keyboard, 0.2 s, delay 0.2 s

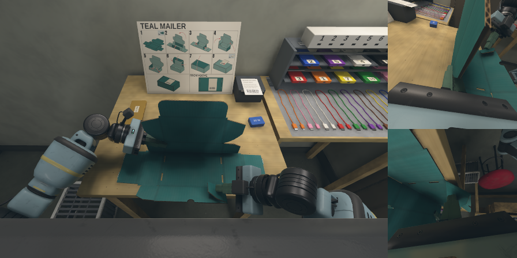R 79 496 168, -62 73 27, -11 26 -96, 0. L -105 483 321, 92 40 -1, -1 0 -100, 2. Base. Head 0 52. Camera 1380, 0 78 62, 100 0 0

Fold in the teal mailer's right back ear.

R> d28 r4 w24 i11 q13 l2 L> x1
